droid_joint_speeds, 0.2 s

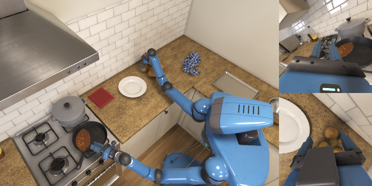R joints 52 79 57 0 -107 -52, 526 -781 187, 31 -40 -86, -7 -92 40, 94. L joints -6 51 91 19 -54 133, 817 79 223, 93 -36 -2, -30 -76 -58, 30. Torso joints 451. Camera 552 605 1426, -1 -63 -77, -100 -4 4

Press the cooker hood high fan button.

[0.00, 0.00, 0.00, 0.00, 0.00, 0.00, 0.00, -0.06, 0.44, -0.03, 0.29, -0.42, 0.08, 1.00, 0.000]
